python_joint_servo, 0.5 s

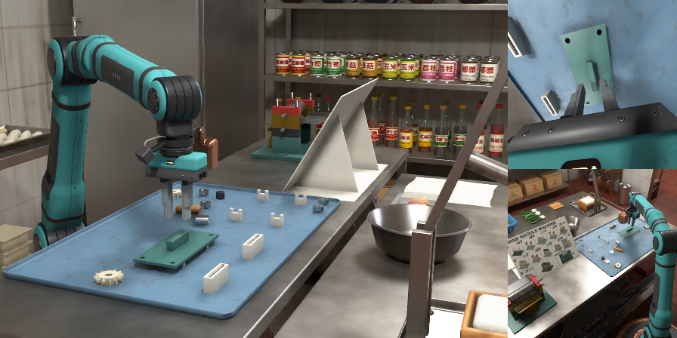R joints 30 17 81 0 82 -124, 729 -384 89, 0 0 -100, -100 -8 0, 28. Base. Camera 1422 -1436 495, -43 87 -25, 89 45 0
arm.servo_j([0.522, 0.298, 1.405, -0.001, 1.437, -2.171])
arm.gripper.move(0.028)
base.move(0.000, 0.000, 0.000)

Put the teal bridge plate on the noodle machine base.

arm.servo_j([0.521, 0.305, 1.476, -0.001, 1.359, -2.170])
